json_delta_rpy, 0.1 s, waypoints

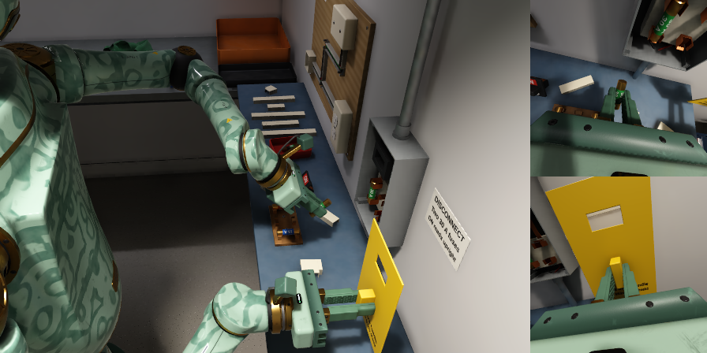R 538 -183 139, 99 -17 1, -17 -99 -1, 15. L 556 60 125, 69 -12 -71, -16 -99 1, 12. Base. Camera 275 -526 700, 21 76 -61, 96 -26 1

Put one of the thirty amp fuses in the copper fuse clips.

{"right": {"position": {"x": -0.7, "y": -0.5, "z": -0.1}, "rotation": {"roll": -0.1, "pitch": -0.1, "yaw": 0.1}, "grip": 0.00}, "left": {"position": {"x": 15.9, "y": -36.1, "z": 24.3}, "rotation": {"roll": -2.8, "pitch": -18.0, "yaw": 0.6}, "grip": 0.00}, "base": {"forward": 0.7, "left": 0.0, "turn_left": 0.0}}
